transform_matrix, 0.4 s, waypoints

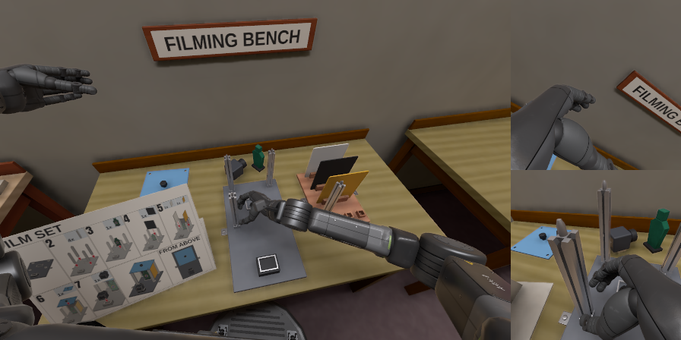R 395 78 91, -15 63 -77, 97 25 2, 42, tips 15 17 124, 24 74 126, 7 74 125, -10 42 60, -21 40 54. L 455 387 495, 59 -73 -34, -74 -66 12, 96, tips 15 12 123, 21 -106 124, 4 -106 125, -13 -107 122, -28 -104 102. Base. Head 4 49. Camera 70 8 691, 65 4 -76, 7 -100 0
right matrix: -0.200 0.969 -0.149 0.395 0.739 0.248 0.626 0.078 0.644 0.015 -0.765 0.091; gripper: 0.042; thumb: 0.015 0.017 0.124; index: 0.024 0.074 0.126; middle: 0.007 0.074 0.125; ring: -0.010 0.042 0.060; little: -0.021 0.040 0.054
left matrix: 0.310 -0.743 0.594 0.455 -0.180 -0.659 -0.730 0.387 0.934 0.119 -0.338 0.495; gripper: 0.096; thumb: 0.015 0.012 0.123; index: 0.021 -0.106 0.124; middle: 0.004 -0.106 0.125; ring: -0.013 -0.107 0.122; little: -0.028 -0.104 0.102
base: 0.000 0.000 0.000
head: 0.070 0.854

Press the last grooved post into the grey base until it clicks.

right matrix: 0.051 0.997 0.060 0.390 0.766 -0.077 0.638 0.017 0.641 0.013 -0.767 0.112; gripper: 0.046; thumb: 0.015 0.016 0.124; index: 0.024 0.076 0.125; middle: 0.006 0.077 0.125; ring: -0.010 0.041 0.065; little: -0.022 0.040 0.059
left matrix: 0.309 -0.743 0.594 0.454 -0.181 -0.659 -0.730 0.387 0.934 0.118 -0.338 0.495
